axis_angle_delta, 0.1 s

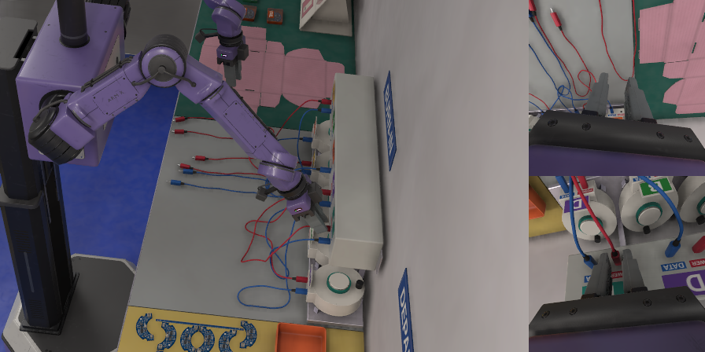R 666 -226 1014, 57 0 -82, 0 100 0, 20. L 406 311 999, 13 -4 -99, 31 95 0, 27. Base. Camera 500 -1442 2329, 1 72 -70, 99 7 9

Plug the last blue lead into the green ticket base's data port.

right position: -4.6 0.1 0.4; rotation: -0.01 0.00 1.00 1.2
left position: 0.0 0.0 0.0
